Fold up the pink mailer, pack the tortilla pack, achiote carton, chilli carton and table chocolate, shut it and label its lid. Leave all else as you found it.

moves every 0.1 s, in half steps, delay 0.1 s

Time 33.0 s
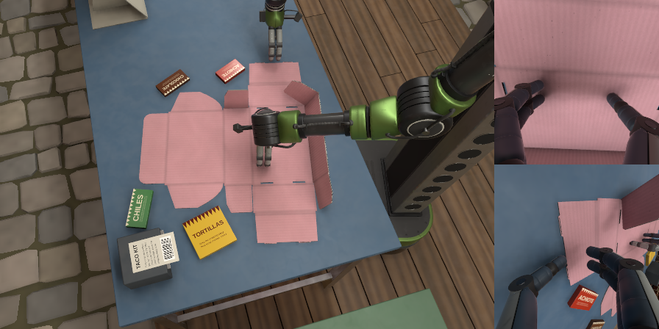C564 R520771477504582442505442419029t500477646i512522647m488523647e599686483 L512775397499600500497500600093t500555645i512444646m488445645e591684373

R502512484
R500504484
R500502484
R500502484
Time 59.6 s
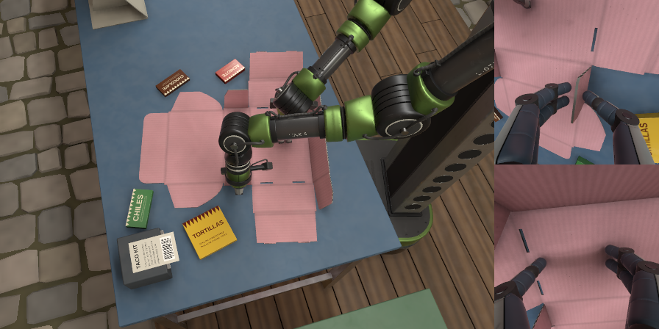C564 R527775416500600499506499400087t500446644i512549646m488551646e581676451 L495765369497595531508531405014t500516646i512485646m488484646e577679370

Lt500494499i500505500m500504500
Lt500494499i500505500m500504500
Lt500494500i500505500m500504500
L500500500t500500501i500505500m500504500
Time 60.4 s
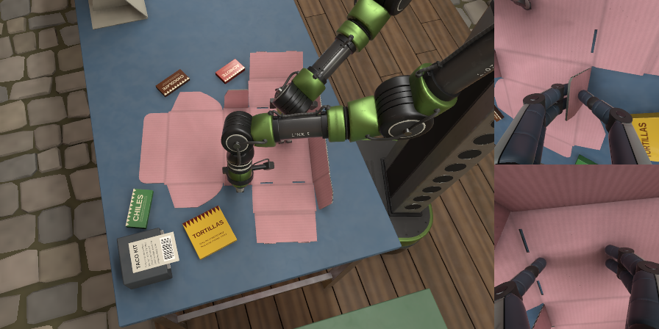C564 R527775416500600499506499400087t500446644i512549646m488551646e582676451 L497763369494595531507531405001t500509646i512491647m488490646e584681370

L570490506500502524500t500477487i500518491m500516492
L574498505500502524500i500519491m500515493
L576510507500502524500
L574520507501502522500t500480489i500520490
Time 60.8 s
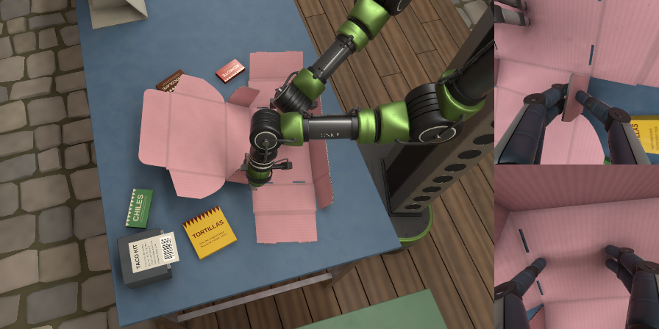C564 R528775416500600499506499400087t500445644i512549646m488551646e582676451 L506762369481594530502531405000t500506644i512491647m488491645e603686370

L570530506501502522500i500520489m500515493
L561536505501502520500
L551538504502502516500t500482491i500522488
L539536504502502512500
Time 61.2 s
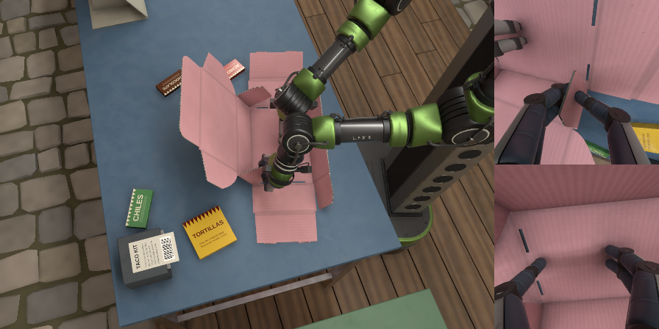C564 R528775416500600499506499400087t500445644i512549646m488551646e582676451 L515765370468590530497530405000t500504643i512490648m488491645e617687370

L523532505500502502500
L509528503501502496500
L501522504501502492500t500484492i500524486
hold
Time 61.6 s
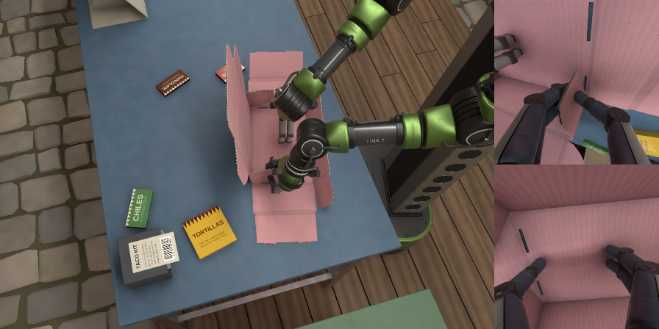C564 R528775416500600499506499400087t500445644i512549646m488551646e581676450 L518769370465589530495531405000t500503642i512489649m488491645e619687370

hold
L498514502t500486494i500526485m500516493
hold
hold
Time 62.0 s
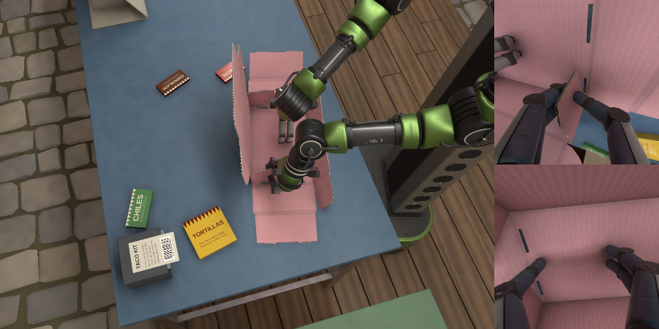C564 R528775416500600499506499400087t500445644i512549646m488551646e581676450 L518769370466589531496531405000t500503642i512489649m488491645e619687370

R503488506 L502512502499500508500
R501448508502502500500t500502501i500502501 L506510499498500516500t500487494i500527484
R497410519493508507500t500500501i500503500m500501500 L508508501498500516500
R493380531482514513500m500502500
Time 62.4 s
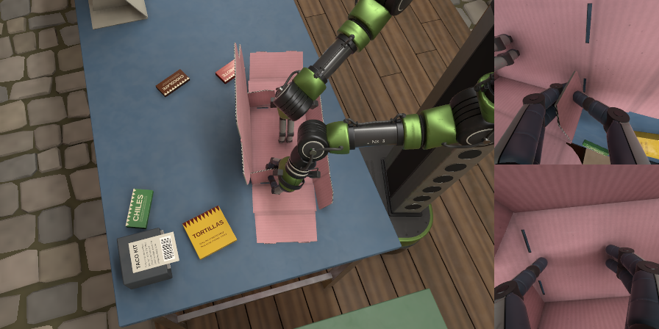C564 R527772416500600499505499400087t500447645i512551647m488551647e585679455 L518769370461587530494530405000t500502642i512489648m488490646e623687370

R496376555472520518500i500502500 L505506503t500488495i500527484m500517492
R497378573466524519500t500499500
R498390593462526518500
R496402608460528516500
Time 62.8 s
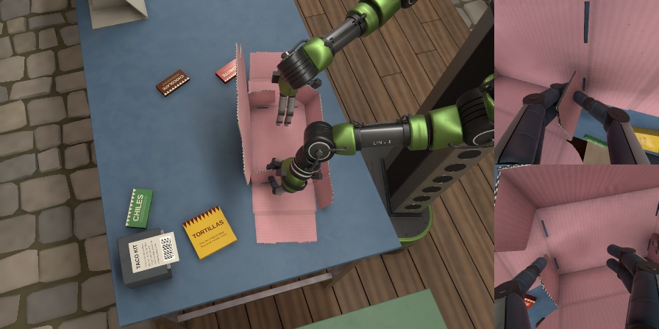C564 R526753424490598485495484401090t500446646i512553647m488553647e599685470 L519769370458586530493530405000t500503643i512489648m488491646e624686370

R498418622459528512500
R502434631459530510500
R505454641460530506500
R508472646460530504500 Lt500489495i500528483
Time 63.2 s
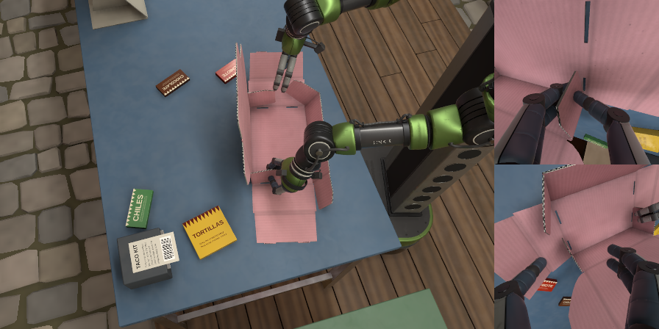C564 R525741442480592466482462409090t500446645i512553647m488553647e613687481 L519769370458586530493530405000t500503643i512489648m488491646e624686370

R514492648464532499500
R518510647465532497500
R521530642469534493500
R526544636470536488500
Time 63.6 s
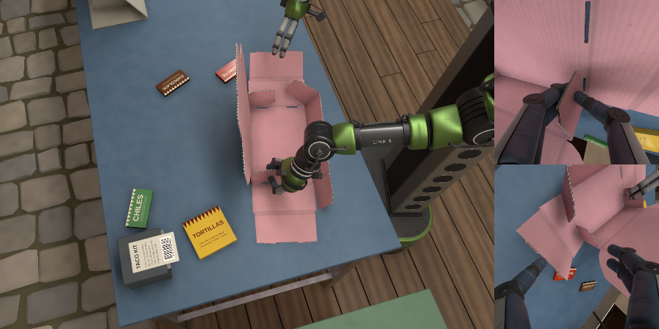C564 R526739465473583451467444424090t500446645i512553647m488553647e622686481 L519769370458586530493530405000t500503643i512489648m488491646e624686370

R532560619474540486500
R537570600477542481500
R541580571481542479500 Lt500489496
R545584542484542476500
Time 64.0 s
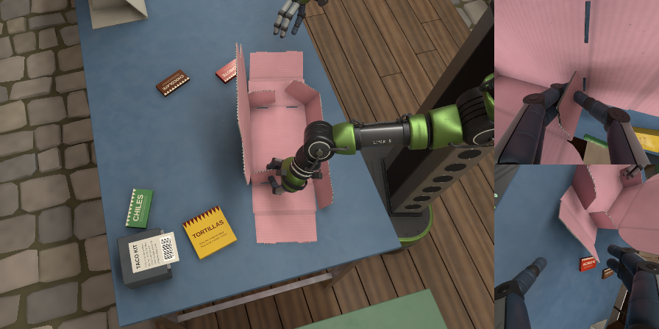C564 R531748484469577445448437442090t500446645i512553647m488553647e620686478 L519769370458586530493530405000t500503643i512489648m488491646e624686370

R550586509488542473500
R553586478492542471500 Li500528482
R556582445495540468500
R557574419499540470500
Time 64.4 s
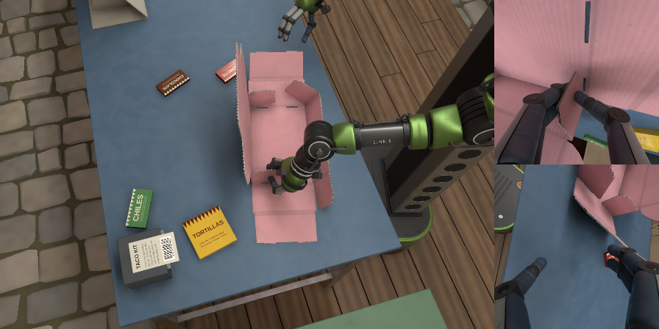C564 R538762485467578447428443461090t500446645i512553647m488553647e622686477 L519769370458586530493530405000t500504643i512490648m488491646e624686370

R545548408503536481500
R531514408510532497500
R519476408513526508500
R514450403516522514500
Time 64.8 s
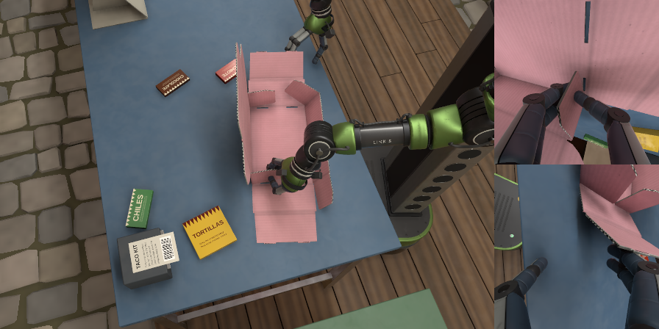C564 R545769471465583456416451475089t500447645i512553647m488553647e631685478 L519769370458586530494530405000t500504643i512490648m488491646e624686370

R509430398518522515500 Lt500490497i500529482
R509422396519522517500
R508436392518522515500
R509458387518520513500
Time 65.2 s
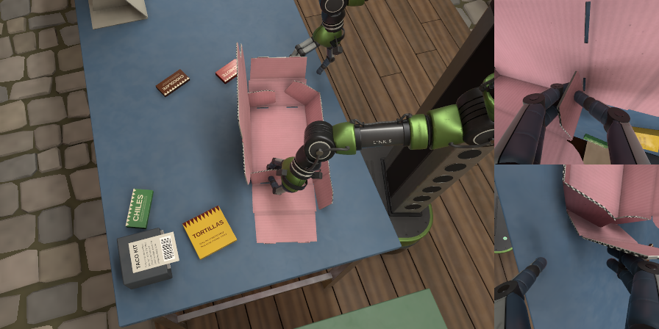C564 R546759456454584470418447480090t500446645i512552647m488553647e639683488 L519769370458586530493530405000t500504643i512490648m488491646e624686370

R509478383518520513500
R509490385518520511500i500502500
R509494412513516508500
R506496445
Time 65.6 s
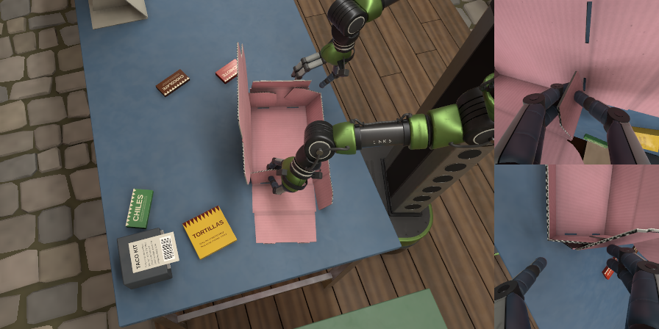C564 R546755438445582486419444483090t500446645i512553647m488553647e629684494 L519769370458586529494530405000t500504643i512490648m488491646e624686370

hold
hold
hold
hold
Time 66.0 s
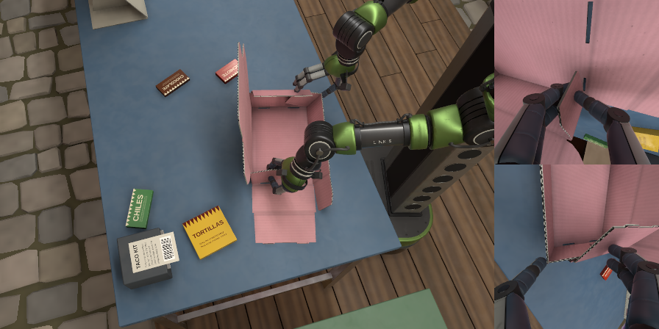C564 R547755434444582489419443485091t500446645i512555647m488553647e627685494 L519769370458586530493530405000t500504643i512490648m488491646e624686370

R497502494500496500500t500503500i500498500m500498500
R492502489502492498500t500511500i500489500m500490500
R490504487501488496500t500512500i500488500m500488500
R490504487501486496500t500499500i500488500m500488500
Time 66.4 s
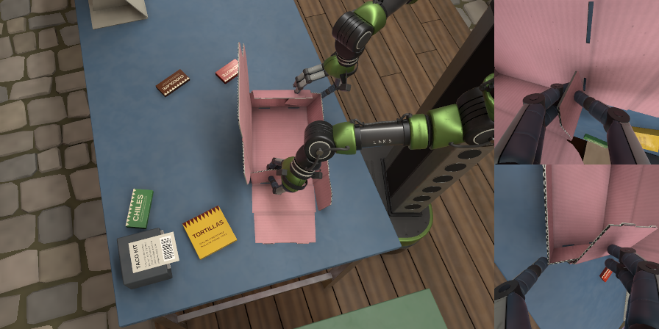C564 R546755433445582487420443482077t500453646i512550647m488545647e626685493 L519769370458586530493530405000t500504643i512490648m488491646e624686370

R491508491501484494500i500488500m500495500
R491508493503484493500i500489500m500495500
R491510495503482493500t500506500i500497500m500497500
R491510497503482495500t500518499i500491500m500490499
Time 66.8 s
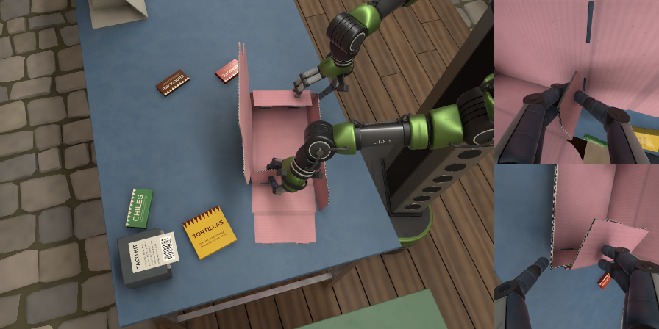C564 R545756431449584483420446475074t500450646i512543647m488538647e624685491 L519769370458586530493530405000t500504643i512490648m488491646e624686370

R491510497503482495500t500527496i500484498m500484497
R490510498503482495500t500525496i500482498m500484497
R490510498503484493500t500522495i500479497m500484497
R492510499503484493500t500512498i500486498
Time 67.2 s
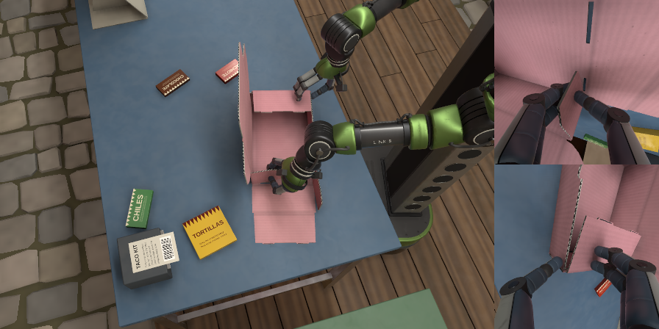C564 R543757431452586480421448466036t500474643i512528645m488527645e623686489 L519769370458586530493530405000t500504643i512490648m488491646e624686370

R492512499503488491500t500505500i500494500m500491500
R492514501505492491500t500499502i500503502m500495501
R492514501t500498502i500505502m500496501
Ri500505501
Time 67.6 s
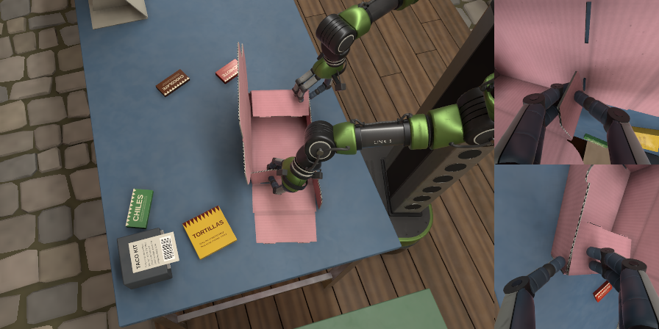C564 R543758431457588479422452461034t500474644i512525646m488525645e621686487 L519769370458586530493530405000t500504643i512490648m488491646e624686370

Rt500498501m500498501
Rt500497501i500503501m500499501
Rm500500501
Rt500498500i500502500
